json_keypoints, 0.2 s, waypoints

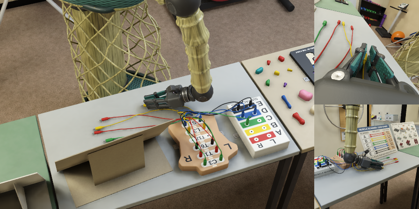R 420 -404 30, -85 -40 -35, -42 91 -1, 11. Camera 1133 -1498 1464, -35 57 -74, 86 50 -2
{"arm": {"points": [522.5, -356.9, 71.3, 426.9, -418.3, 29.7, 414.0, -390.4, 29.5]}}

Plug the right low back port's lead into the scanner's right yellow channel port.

{"arm": {"points": [523.6, -356.9, 77.0, 425.8, -413.6, 35.3, 417.4, -395.5, 35.2]}}
